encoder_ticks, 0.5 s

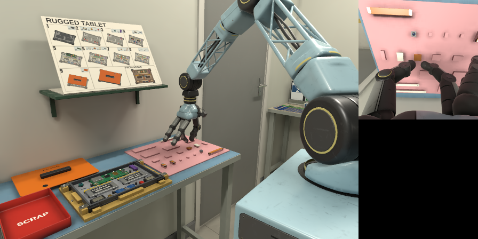R joints 38 45 20 93 -20 44 -94, 730 -294 69, 3 0 -100, 10 100 0, 12, tips 0 -19 176, 30 125 157, 0 17 178, -30 125 157. Torso joints 479. Base. Camera -9 570 461, 66 -71 -25, -73 -68 0
2478,2565,2277,3102,1822,2549,983,12,0,-19,176,30,125,157,0,17,178,-30,125,157,479,0,0,2048

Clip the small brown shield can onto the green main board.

2473,2583,2268,3113,1808,2512,986,12,0,-19,176,30,125,156,0,17,178,-30,125,157,479,0,0,2048
